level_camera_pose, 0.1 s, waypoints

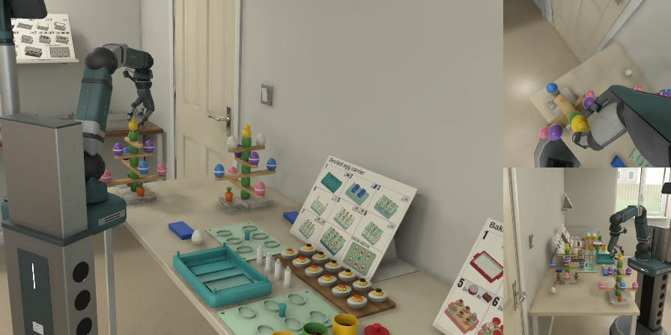R -446 437 2177, -47 80 -37, 62 60 50, 20, tips 15 22 124, 16 68 125, 7 44 65. Base. Camera 745, 1 27 96, 100 -3 0
R388609794453580463562560550020t500500500i500500500m500500500 B500500500

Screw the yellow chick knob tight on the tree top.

R389609793440580503580560496005t503523494i502480494m500501499 B501500501
